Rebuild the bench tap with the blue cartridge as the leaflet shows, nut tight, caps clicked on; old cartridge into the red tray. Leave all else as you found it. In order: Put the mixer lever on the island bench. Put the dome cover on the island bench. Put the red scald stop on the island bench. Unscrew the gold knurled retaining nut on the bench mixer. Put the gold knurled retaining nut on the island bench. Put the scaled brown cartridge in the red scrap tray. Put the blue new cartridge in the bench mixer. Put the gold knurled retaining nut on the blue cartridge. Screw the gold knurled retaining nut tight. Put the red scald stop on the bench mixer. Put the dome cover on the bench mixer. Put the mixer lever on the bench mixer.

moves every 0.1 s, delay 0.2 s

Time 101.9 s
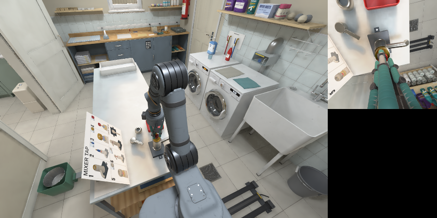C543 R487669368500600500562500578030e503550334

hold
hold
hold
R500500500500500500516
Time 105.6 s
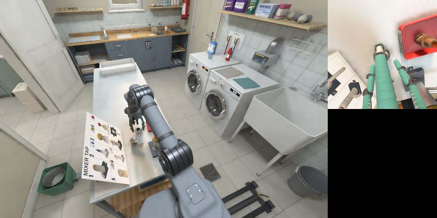C543 R448699404500600499572500569074e475590364

R500511500
hold
hold
R500500501501500500472
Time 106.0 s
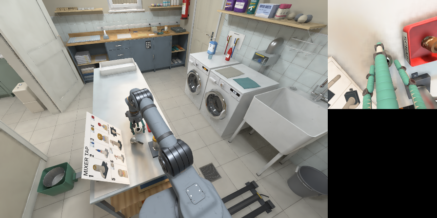C543 R448706405500600499572500569074e474596366

R500500501
hold
hold
hold
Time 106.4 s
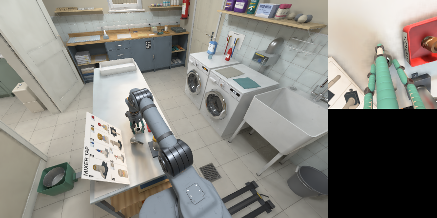C543 R448706405500600500572500569062e474596365

hold
hold
hold
hold
